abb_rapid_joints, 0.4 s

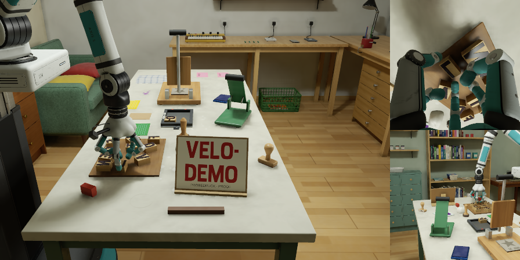R joints 23 41 124 0 15 -113, 435 -155 42, 0 0 -100, 0 100 0, 50, tips 0 -53 147, 25 -8 109, 13 18 147, -13 18 147, -25 -8 108. Torso joints 766. Base. Camera 688 -1095 558, -2 91 -40, 100 2 0
MoveAbsJ [22.6,41.0,123.7,0.2,15.3,-112.5], vmax, fine, tool0;
g_MoveTo 49.8;
Set_thumb [0.0,-53.4,146.9];
Set_index [25.4,-8.5,108.6];
Set_middle [13.3,18.5,146.6];
Set_ring [-13.2,18.2,146.6];
Set_little [-25.3,-8.0,108.5];
Set_torso [766.3];
Set_base [0.0,0.0,0.0];

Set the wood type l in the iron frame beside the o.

MoveAbsJ [22.6,42.4,123.3,0.3,14.3,-112.6], vmax, fine, tool0;
g_MoveTo 50.4;
Set_thumb [0.0,-53.5,147.0];
Set_index [25.9,-7.8,108.8];
Set_middle [13.5,18.5,146.5];
Set_ring [-12.7,18.9,147.3];
Set_little [-25.4,-8.1,108.4];
Set_base [0.1,0.1,0.0];
